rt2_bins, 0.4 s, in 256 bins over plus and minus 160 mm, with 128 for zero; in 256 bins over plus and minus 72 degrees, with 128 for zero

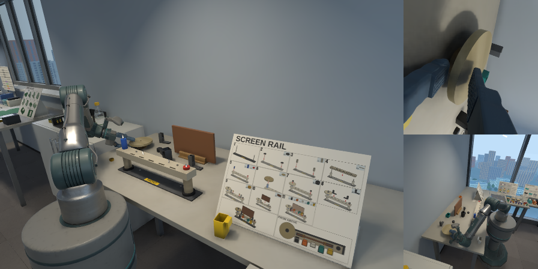R 439 541 51, 83 -37 -42, 38 -17 91, 33. Base. Camera -81 -910 588, 55 77 -34, 80 -60 -7

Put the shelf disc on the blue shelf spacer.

0 139 123 136 129 128 128 236 128 128 128
